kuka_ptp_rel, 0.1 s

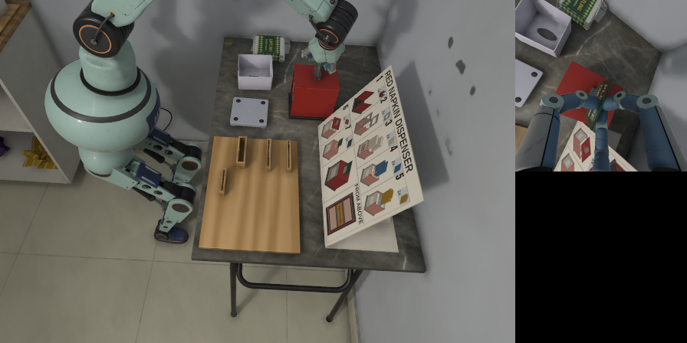R joints 7 30 84 39 63 -28, 547 69 198, 4 54 -84, 100 -1 5, 2, tips 0 -10 132, 7 5 132, -6 5 132. Torso joints 207. Base. Camera 373 -838 901, 1 57 -82, 100 5 4

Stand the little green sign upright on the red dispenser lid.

PTP_REL {A1 0.00, A2 0.06, A3 0.05, A4 0.04, A5 -0.09, A6 -0.08}
GRIP(0.2)
